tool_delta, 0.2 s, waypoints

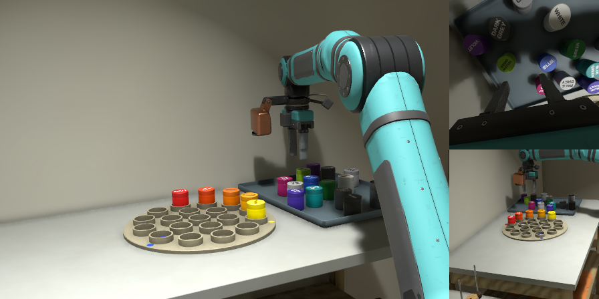R 190 256 1379, 0 100 0, 27 0 -96, 60. Camera 362, -1 17 99, 100 5 0

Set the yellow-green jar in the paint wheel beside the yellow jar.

R528467513501500497500
